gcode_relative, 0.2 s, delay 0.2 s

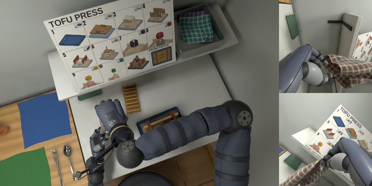R 537 -32 468, 37 4 -93, 92 10 37, 0, tips 5 46 124, 18 43 123, 6 47 62, -10 43 56, -22 42 51. L 515 15 212, 33 -75 57, -94 -19 29, 12, tips 15 -28 125, 15 -66 125, 6 -43 74, -10 -40 66, -22 -39 59. Base. Camera 350 -78 1180, 27 -12 -96, -38 -92 1

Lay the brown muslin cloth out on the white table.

T1 G91 G1 X0.6 Y5.0 Z-0.3 A0.0 B0.1 C-1.7 S0.2
T2 G91 G1 X1.7 Y-0.4 Z1.9 A-2.1 B0.4 C0.8 S11.1
